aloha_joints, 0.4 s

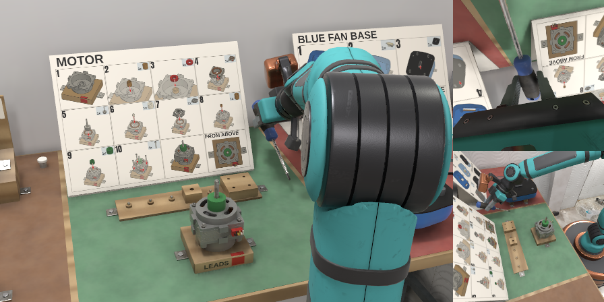R joints 33 3 109 46 30 -61, 739 -339 118, 76 -6 -65, 9 100 1, 33. Camera -180 280 655, 76 -43 -49, -48 -88 2
[0.570, 0.053, 1.906, 0.808, 0.521, -1.060, 0.30]

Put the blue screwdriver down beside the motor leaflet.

[0.537, 0.216, 1.737, 0.195, 0.794, -0.458, 0.00]
